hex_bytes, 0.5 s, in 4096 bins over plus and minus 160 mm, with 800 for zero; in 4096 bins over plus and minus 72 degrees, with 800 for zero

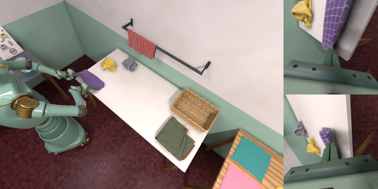R -446 1224 791, 48 67 57, -43 75 -51, 2. L -629 1231 963, 47 68 57, -43 74 -52, 2. Base. Camera 1288, 5 86 51, 100 -6 0

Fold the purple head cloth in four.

802A117B7800800800FF07FD9FE795800800800FFF800800800
